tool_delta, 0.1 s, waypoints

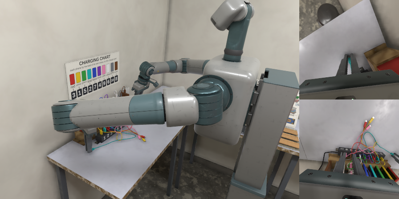R -62 569 1170, -25 96 11, -50 -4 -86, 26. L -290 719 892, 0 100 0, -63 0 77, 12. Base. Camera 733, 2 41 91, 100 -6 0

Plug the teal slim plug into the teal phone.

R523545478486509502500 L500500494500500500488 B500499500
